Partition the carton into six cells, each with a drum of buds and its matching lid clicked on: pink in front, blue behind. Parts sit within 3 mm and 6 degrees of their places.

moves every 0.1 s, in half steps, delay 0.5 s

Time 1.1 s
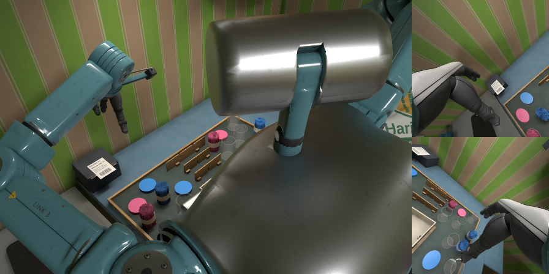C539 R551636467500600500431500572096t515488623i521606624m504606625e615544416 L438616413500600500569500428096t515512623i521394624m504394625e421589333

hold
B498497500
B495489502
B490478504
B484467505
B479458506
B476451507
B475447508
B474444508
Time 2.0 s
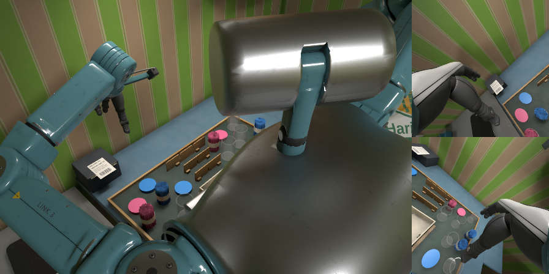C539 R555635469500600500431500572096t515488623i521606624m504606625e619544418 L442616414500600500570500428096t515512623i521394624m504394625e426589334

B473443508
B473445508
B475449508
B478455507
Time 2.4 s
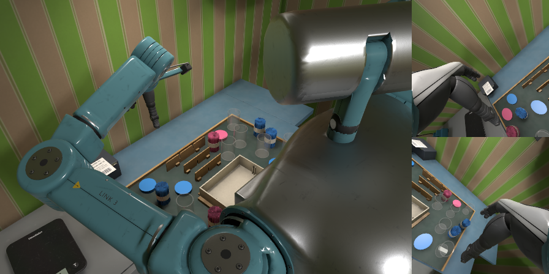C539 R574636476500600500429500571096t515488623i521606624m504606625e640544427 L463616419500600500571500430096t515512623i521394624m504394625e448589339

B482462506
B487472504
B492482503
B496492501
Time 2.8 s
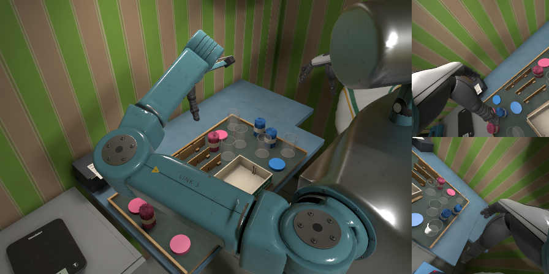C539 R597636486500600500427500569096t515488623i521606624m504606625e663544438 L487616426500600500573500431096t515512623i521394624m504394625e474589346

hold
hold
hold
hold
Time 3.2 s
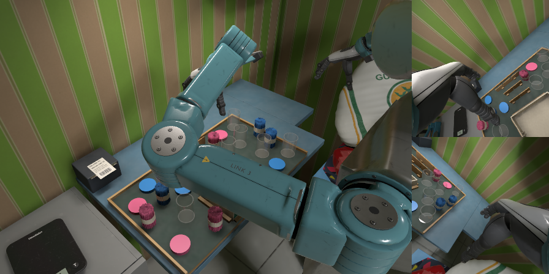C539 R609636492500600500426500568096t515488623i521606624m504606625e675544445 L500616430500600500574500432096t515512623i521394624m504394625e487589350

hold
hold
hold
hold
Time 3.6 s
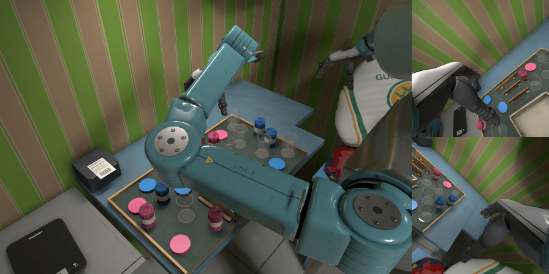C539 R609636491500600500426500568096t515488623i521606624m504606625e676544445 L500616430500600500574500432096t515512623i521394624m504394625e488589350

R501500502498502501500
R503502505498504504500e513514502
R505504509497508506500e525528504
R504508511496510509500e534538506
R503510512494512513500e536546509
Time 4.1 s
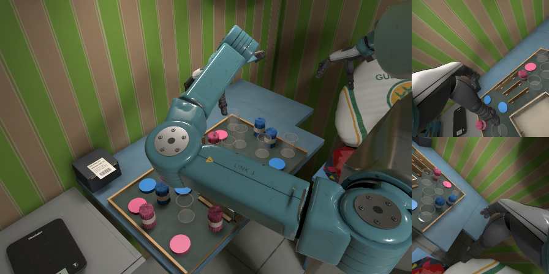C539 R609636492500600500426500568096t515488623i521606624m504606625e676544445 L500616430500600500574500432096t515512623i521394624m504394625e488589350

R497516511492514514500e539558512
R492520509487514514500e537572516
R482526508486514515500e533582520
R468528505484512516500e522590526
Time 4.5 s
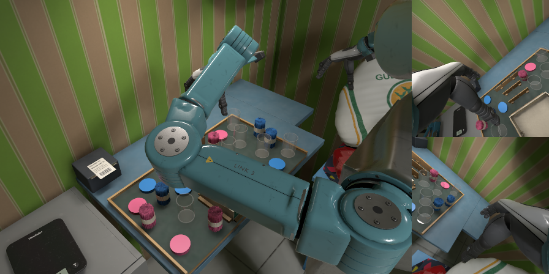C539 R609637493495600497430499571096t515488623i521606624m504606625e680549446 L500616430500600500574500432096t515512623i521394624m504394625e488589350

R453530499482508517500e512598532
R435530492481504516500e497602539
R418526485482500513500e478596545
R404520477483494510500e455586549
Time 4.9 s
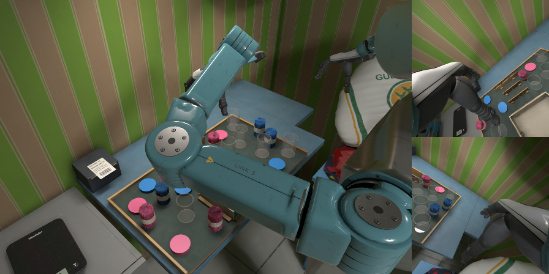C539 R607641495484598490438498578096t515488623i521606624m504606625e688564449 L500616430500600500574500432096t515512623i521394624m504394625e488589350

R392512470486490508500e438580552
R387506461490486503500e424564553
R386496455495482499500e412544551
R386486451501478495500e397522550
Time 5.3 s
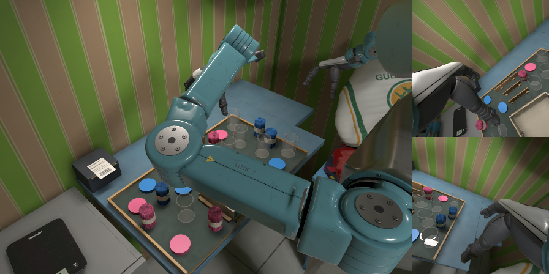C539 R593647493472593477441502581096t515488623i521606624m504606625e687585457 L500616430500600500574500432096t515512623i521394624m504394625e488589350

R392480449507478492500e393508543
R402472451513478490500e397492534
R413466454517480490500e399478526
R424464456519482489500e404464519
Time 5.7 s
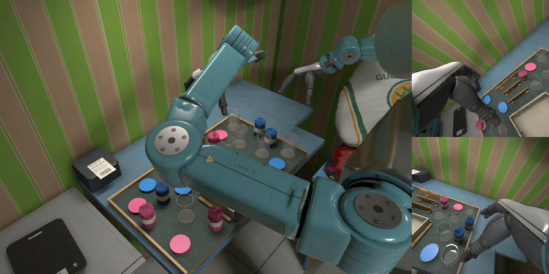C539 R570648485473590467433507574096t515488623i521606624m504606625e671599469 L500616430500600500574500432096t515512623i521394624m504394625e488589350

R433464465523486489500e414456511
R444462472526488489500e423450503
R456464477524492490500e432456498
R466468481523494491500e443456494
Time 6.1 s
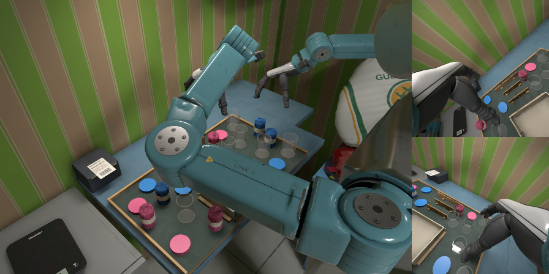C539 R549643474485594471422507562096t515488623i521606624m504606625e649598477 L500616430500600500574500432096t515512623i521394624m504394625e488589350

R471474487519494493500e454462492
R479476491516496495500e465470492
R488486495511498496500e478478494
R495488499
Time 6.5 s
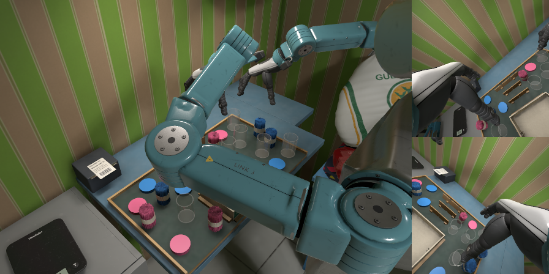C539 R537635468495599487417503556096t515488623i521606624m504606625e631588478 L500616430500600500574500432096t515512623i521394624m504394625e488589350

R499498498
hold
hold
hold
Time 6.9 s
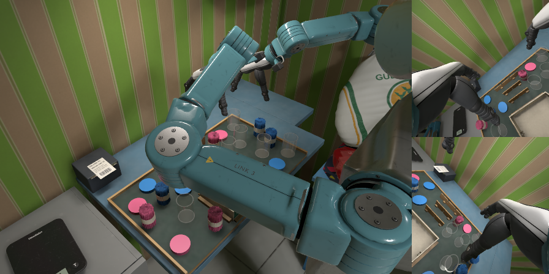C539 R532630467500600499416500554096t515488623i521606624m504606625e624581476 L500616430500600500574500432096t515512623i521394624m504394625e488589350

Rt500503501i500497501m500497500 L486506485500502500500t500497501i500503501m500503500
Rt500508501i500492501m500491500 L470514469500504500500t500492501i500508501m500509500
Rt500512501i500489501m500488500 L450522450500508500500t500489501i500511501m500512500
Rt500511500i500488500m500488500 L437528435500510500500t500488500i500512500m500512500
Rt500511500i500489500m500488500 L424534421500512500500t500489500i500511500m500512500
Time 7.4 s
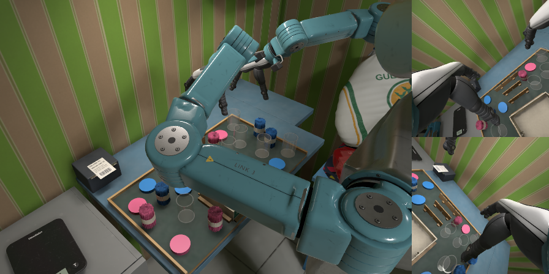C539 R532630467500600500416500554096t515488623i521606624m504606625e623580476 L500616430500600500574500432096t515512623i521394624m504394625e488589350

Rt500512500i500489500m500488500 L418536416499514498500t500488500i500511500m500512500
Rt500513500i500488500m500488500 L424534421499512498500t500486500i500512500m500512500
Rt500512500i500489500m500488500 L437528435500510500500t500487500i500511500m500512500e495510415
R500500500t500511500i500488500m500488500 L454522453500508500500t500489500i500512500m500512500e499504434
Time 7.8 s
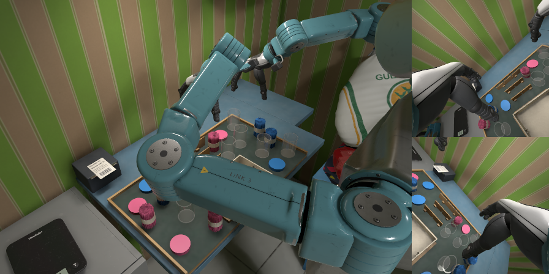C539 R532630467500600500416500554083t515498625i521596626m504596625e623580476 L492620422500600500571500429084t515503625i521404626m504404625e482593337

Rt500510500i500488500m500488500 L468516465500506500500t500491500i500512500m500512500
Rt500509500i500487500m500488500 L479510480t500491500i500513500m500512500
Rt500509500i500494500m500495500 L490504490t500491500i500506500m500505500
Rt500508500i500495500m500495500 L495502496t500495500i500505500m500505500
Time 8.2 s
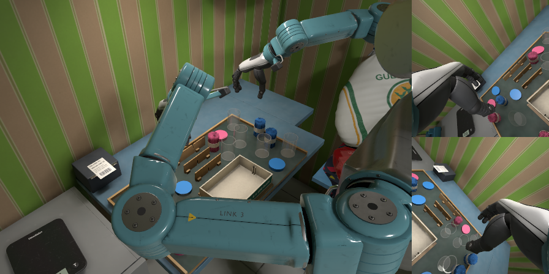C539 R532630467500600500416500554055t515512624i521581626m504582625e623581476 L476627405500600500564500423055t515488624i521419626m504418625e479598315

Rt501510497i500491497m500495498 Lt500496500m500503500
Rt500501500i500498500m500498500 Lt500498499i500503499m500502499
Rt500504499i500497499m500499499 Lt501488496i500509497m500504498
Rt499497501i500503501m500500501 Lt500499500i500501500m500501500
